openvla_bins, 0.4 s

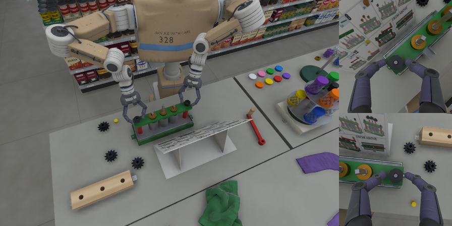R -160 28 889, 18 84 52, -89 36 -27, 42, tips 0 -29 146, 0 29 147. L 96 -57 954, -18 85 50, -95 -27 12, 41, tips 0 29 146, 0 -29 147. Base. Camera 944, 3 -54 -84

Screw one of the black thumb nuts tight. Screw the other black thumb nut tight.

128 128 128 142 123 132 85 128 128 128 128 128 128 127 128 127 142 133 128 86 128 128 128 128 128 128 128 128 128
